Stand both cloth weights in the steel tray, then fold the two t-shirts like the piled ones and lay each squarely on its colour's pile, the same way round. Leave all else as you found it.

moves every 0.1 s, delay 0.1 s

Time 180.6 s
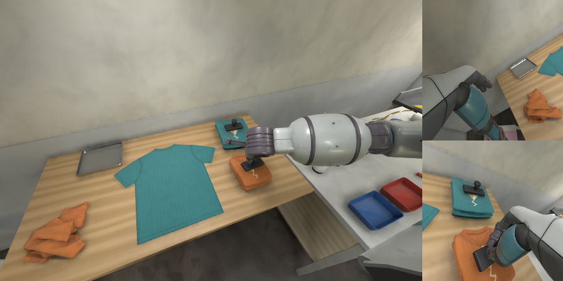C545 R542644362500600500542500591003t523546652i530564652m506575655e642565312 L339566263500600500535500406119t521513652i530370654m506370654e353592159 E480545

R500497499
hold
Rt498507498i500498500m501491497
R500497500
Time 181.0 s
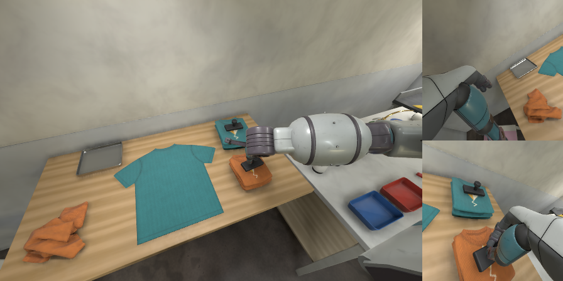C545 R542644362500600500542500591003t523546653i530564652m505575655e642565312 L339566263500600500535500406119t521513652i530370654m506370654e353592159 E480545

R500493500
R500488500t498508498i500497499m500490496
R499483500
R499478499t501512496i499495498m500495498
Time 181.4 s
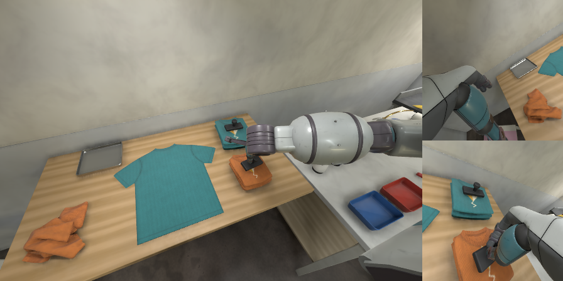C545 R542641362499600500542500591000t522547652i530563653m506572654e642564312 L339566263500600500535500406119t521513652i530370654m506370654e353592159 E480545

R498480499t502514495i499493497m500497499
R496481500t502516494i499490496m500496499e498493504
R495485500t500495501i500504501m500504502e495494506
Rt501498502i501500502m500501503
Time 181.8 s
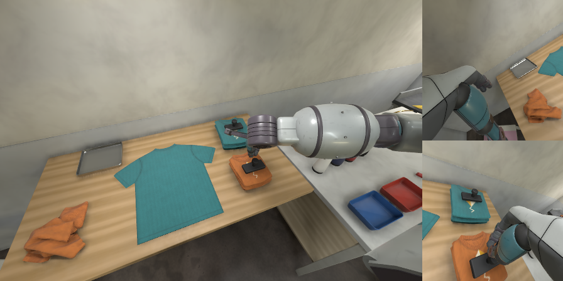C545 R541631362500600501542500591000t521551651i529564653m506565652e642561313 L339566263500600500535500406119t521513652i530370654m506370654e353592159 E480545

Rt501500502i501500501m500499502
hold
Rt500501500i500497499m500499500
R501500499t500496500i500502500m500505500 L500500500
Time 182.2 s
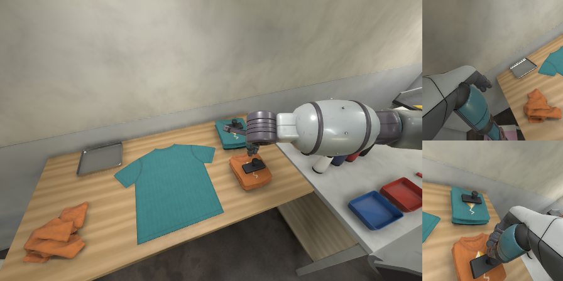C545 R540631362500600500542500591000t521549654i530566655m506565654e642561314 L339566263500600500535500406119t521513652i530370654m506370654e353592159 E480545

R502501498t500484500i500515501m500517501
R502501498t500477500i501526500m500522500
R502501498t500476500i499521500m500523500
R503501498i499517499m500515499
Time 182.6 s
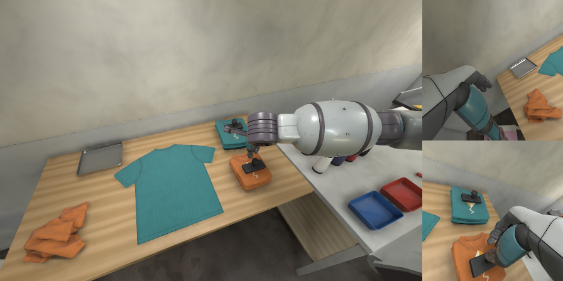C545 R541631362500600500542500591031t521532654i531583655m506584655e642561313 L339566263500600500535500406119t521513652i530370654m506370654e353592159 E480545

R503501498m500508500
R502501498
R502502498
R503502498
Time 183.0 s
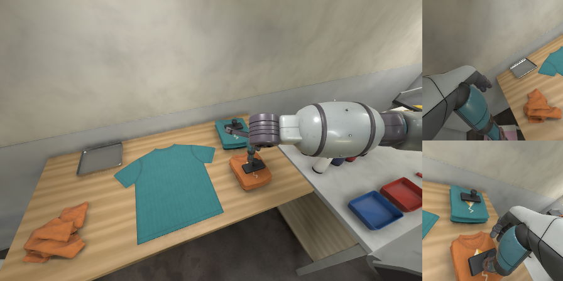C545 R542631361500600500542500591053t521521654i530595655m506595655e643561312 L339566263500600500535500406119t521513652i530370654m506370654e353592159 E480545

R503501498
R502501498
R502501498
R502501498
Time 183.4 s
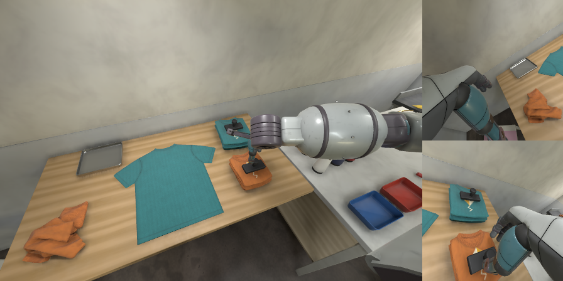C545 R543632360500600500542500591054t521520654i530595655m506595655e644560311 L339566263500600500535500406119t521513652i530370654m506370654e353592159 E480545

R502501498
R502501497
R503501497
hold
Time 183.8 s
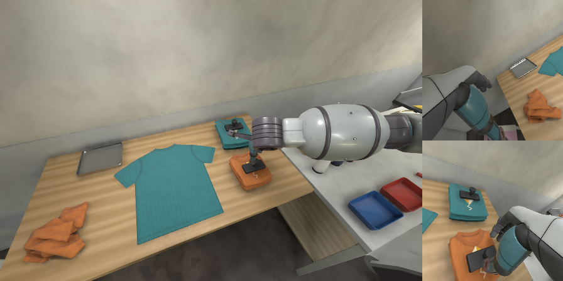C545 R544633359500600500542500591054t521520654i530595655m506595655e645560310 L339566263500600500535500406119t521513652i530370654m506370654e353592159 E480545

hold
hold
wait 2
R500501500
R500502500
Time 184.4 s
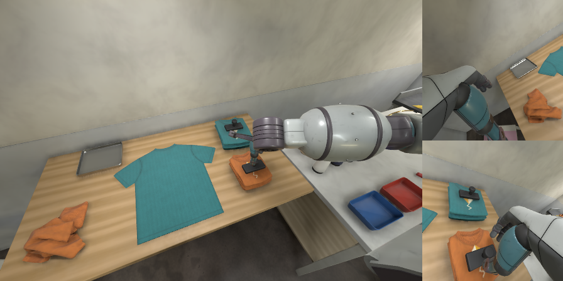C545 R545633358500600500542500591054t521520654i530595655m506595655e645560310 L339566263500600500535500406119t521513652i530370654m506370654e353592159 E480545

hold
hold
R500503500
R500506500
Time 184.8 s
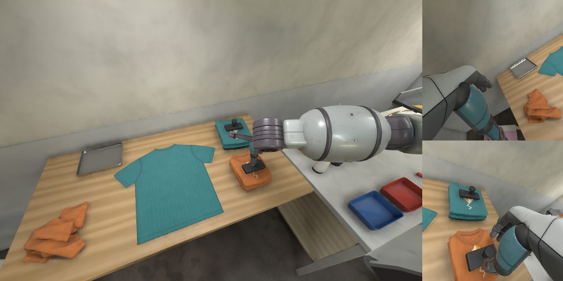C545 R545634359500600500542500591054t521520654i530595655m506595655e645560310 L339566263500600500535500406119t521513652i530370654m506370654e353592159 E480545

R500509500
R500511500
R500513500
R500512500
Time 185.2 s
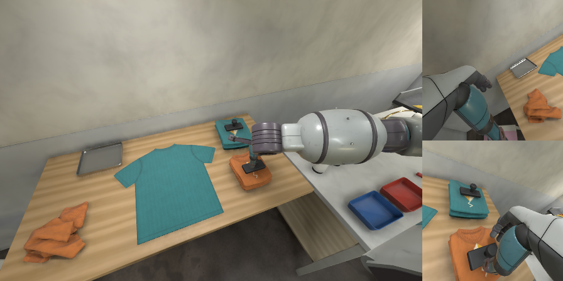C545 R545637358500600500542500591054t521520654i530595655m506595655e645562310 L339566263500600500535500406119t521513652i530370654m506370654e353592159 E480545

R500509500
R500506500
R500503500
hold
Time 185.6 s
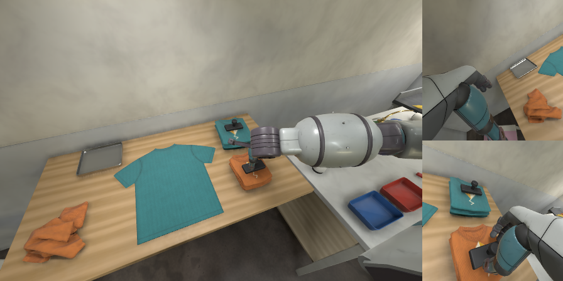C545 R545641359500600500542500591054t521520654i530595655m506595655e644563310 L339566263500600500535500406119t521513652i530370654m506370654e353592159 E480545

hold
Rt500506500i500497500m500496500
Rt500507500i500495500m500495500
Rm500495500
Rt500505500i500495500m500495500
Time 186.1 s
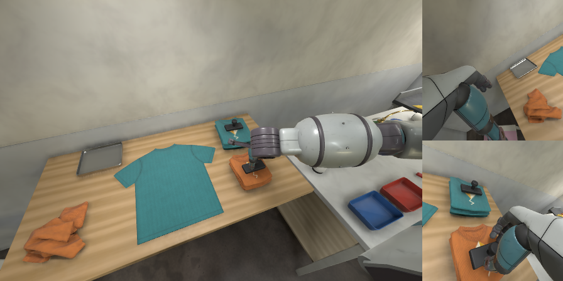C545 R545641359500600500542500591045t521526654i529592655m506591655e644563310 L339566263500600500535500406119t521513652i530370654m506370654e353592159 E480545

Rt500505500i500495500m500495500
Ri500495500m500495500
Rt500505500i500495500m500495500
Rt500505500i500495500m500495500
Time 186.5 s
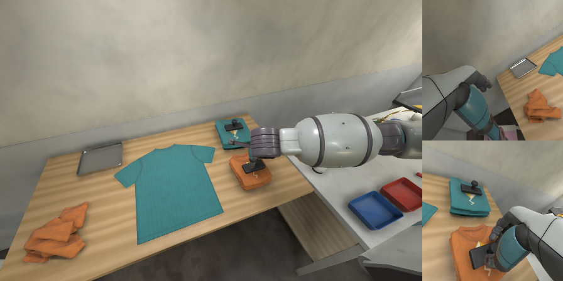C545 R545641359500600500542500591033t521531654i529585655m506584655e644563310 L339566263500600500535500406119t521513652i530370654m506370654e353592159 E480545

Rt500505500i500495500m500495500
Rt500505500i500495500m500495500
Rt500505500i500495500m500499500
Rt500505500i500495500
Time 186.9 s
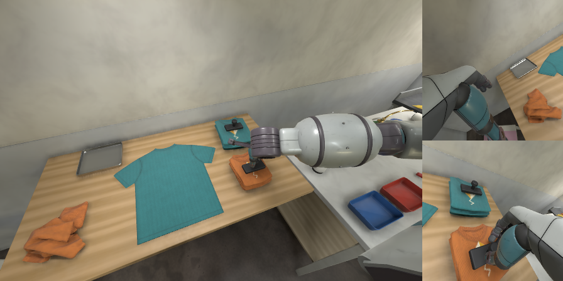C545 R545641359500600500542500591022t521537654i529579655m506581655e644563310 L339566263500600500535500406119t521513652i530370654m506370654e353592159 E480545

Rt500500499i500495500
Rt500502499i500499500m500498499
Rt501512497i500494498m500495498
Rt502523493i500488495m500492497
Rt503530489i500483493m500489496
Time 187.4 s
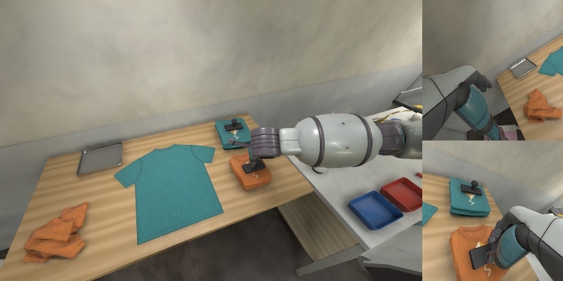C545 R544641358500600500542500591018t522539653i530575654m505581655e644563310 L339566263500600500535500406119t521513652i530370654m506370654e353592159 E480545

Rt503528490m501489496
Ri499487496
Ri499488496m501488496
hold
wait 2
